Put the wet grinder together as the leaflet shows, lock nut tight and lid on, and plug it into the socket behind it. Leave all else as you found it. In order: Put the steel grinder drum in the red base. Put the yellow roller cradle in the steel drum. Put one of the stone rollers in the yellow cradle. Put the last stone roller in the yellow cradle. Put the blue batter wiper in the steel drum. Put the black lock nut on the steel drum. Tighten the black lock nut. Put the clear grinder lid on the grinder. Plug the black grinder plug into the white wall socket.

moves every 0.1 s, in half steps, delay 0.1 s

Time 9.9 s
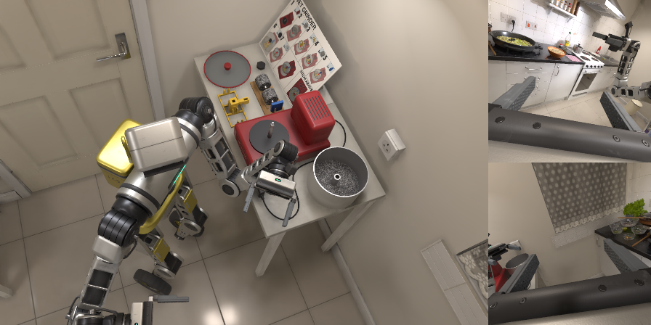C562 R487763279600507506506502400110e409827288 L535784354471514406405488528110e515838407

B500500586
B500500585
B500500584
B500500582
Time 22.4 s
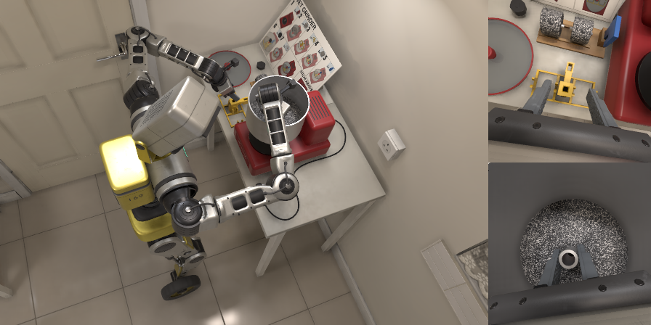C562 R550809465524592532579500439027e549786381 L514843509546587519537500407060e422795527

R498502498
R496516498502500498500
R496524498
R498522498 L498498500
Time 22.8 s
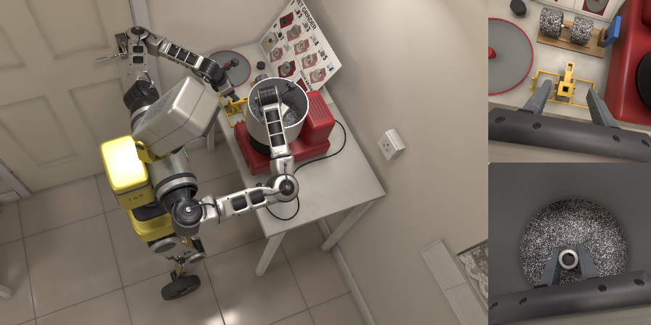C562 R550811465525591532579500439027e549788381 L514843509546587519537500407060e422795527

R498534498
R498548496
R496566496
R500572496
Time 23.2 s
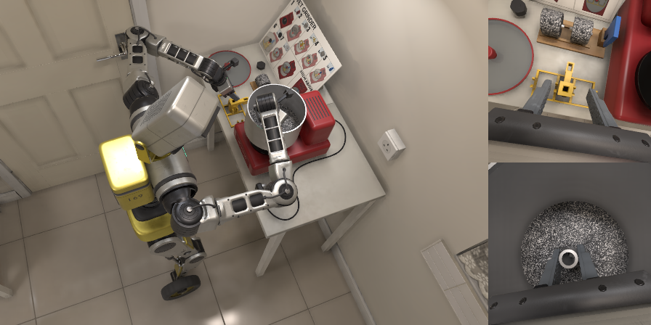C562 R550823465525591533579501439026e549793379 L514843509546587519537500407060e422795527

R498558498
R498540498
R498526498
R498518496
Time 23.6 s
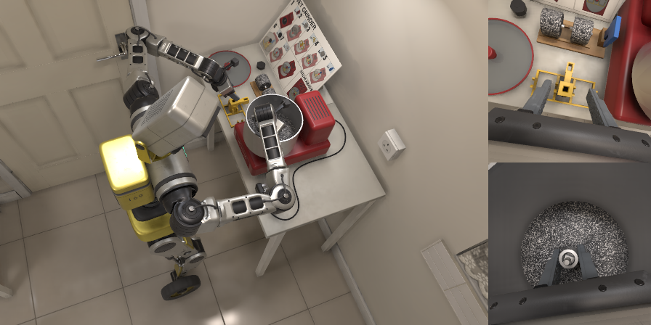C562 R550837465525591533579500439027e548801377 L514843509546587519537500407060e422795527

R500504498
hold
hold
hold
R500502500500500500523 L498530500500500500492e498498500
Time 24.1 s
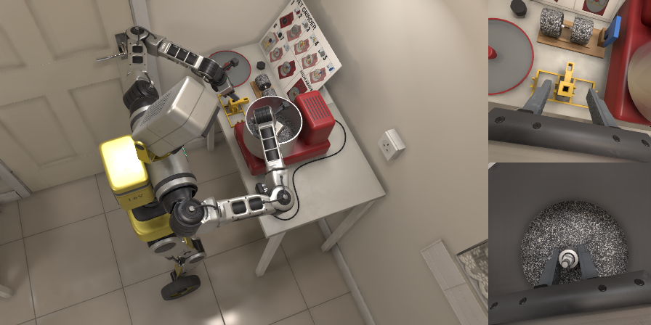C562 R550839465525591533579500439027e548802376 L514843509546587519537500407060e422795527

R500500500 L498558502500502500490
R498500500500500500500 L498564504
R498494498 L498554502
R498454498 L500542500
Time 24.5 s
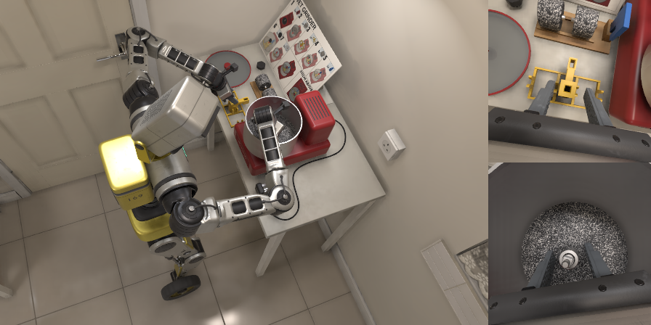C562 R550838465526591534579500439050e548802376 L513852509546587518536500407050e422796527

R498410498 L500536498
R498386500 L500522500
R502388496500500500503 L500510500500500500460
R516402478504506492500e508460490 L500502500500500500460
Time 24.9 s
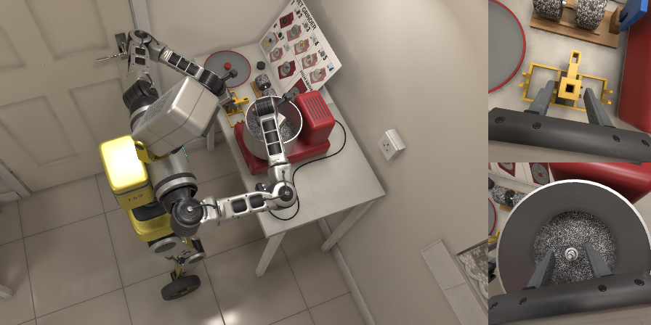C562 R550823465526591534579500439050e549794378 L513860510546587518536500407050e422799526

R532420454510512484504 L500500500500500500461
R552444426516520474500
R566460404522526466504
R572468394526528462500
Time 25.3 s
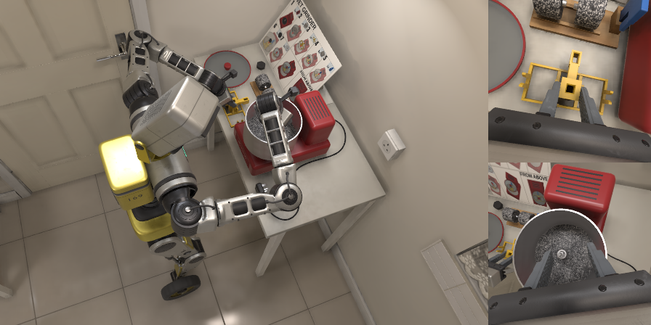C562 R554806458535586537575497434057e552787371 L513860510547586518536500407031e422799526

R572466392528528462505
R572464392530528462500
R572464390532526462504
R570464390532522462500
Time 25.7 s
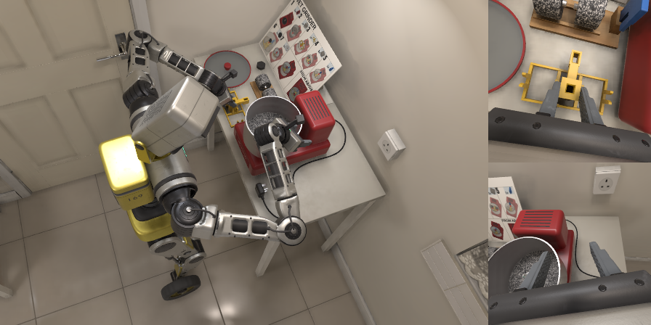C562 R572798433567561542557494418066e554790345 L513860510547586518536500407031e422799526

R564466396530520464500
R540478436518512476500
R514492478
R502498500500502498500
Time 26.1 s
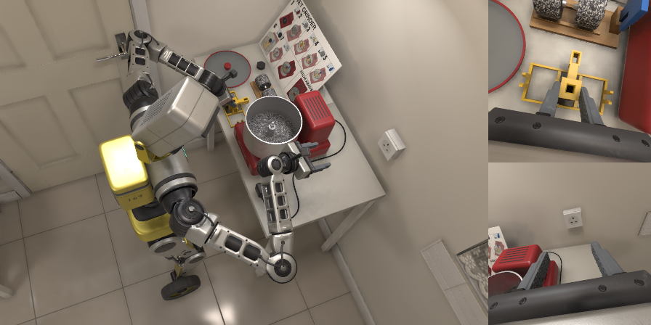C562 R584791413584535542544500410070e547794322 L513860509547587518536500407031e422799526

hold
hold
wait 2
R502502502
R502504502 L500502500
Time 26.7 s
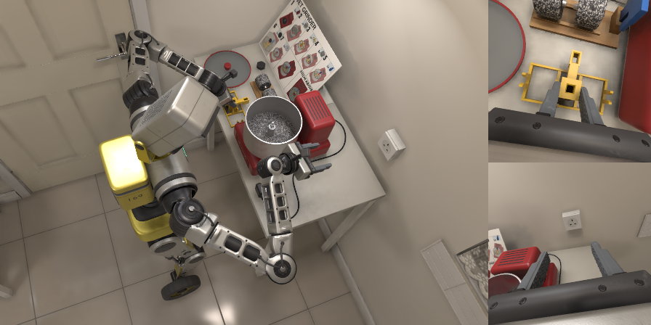C562 R584791413585534541544500410070e547794322 L513860510547587518536500407031e422799526

hold
hold
hold
L500468500
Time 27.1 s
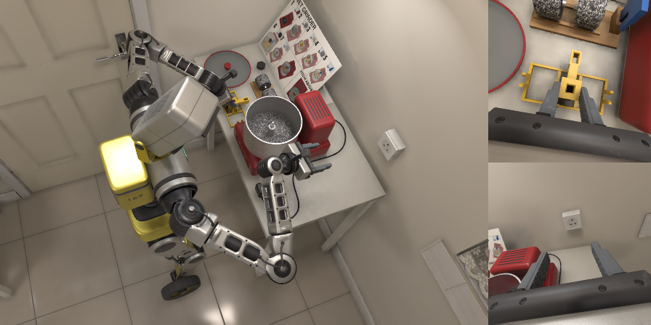C562 R585791413585534541544500410070e547794322 L513860510547586518536500407031e422799526

L500430502
R500498500 L506406502
L510402502
L514398506
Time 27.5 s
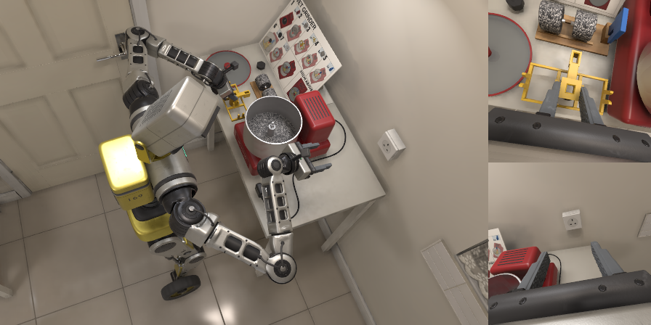C562 R585791413585534541544500410070e547794322 L514845510546587518536500407031e421796527

L518394506
L520392506
L520394506
L520396506
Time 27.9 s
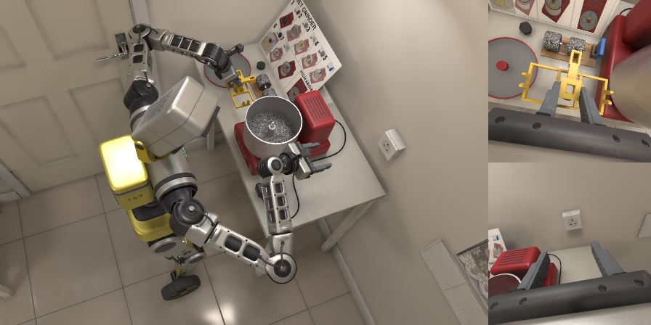C562 R585791413585534541544500410070e547794322 L517823511546587518536500407031e426793528

L520400504e554482504
L524410492
L528426478
L534446458
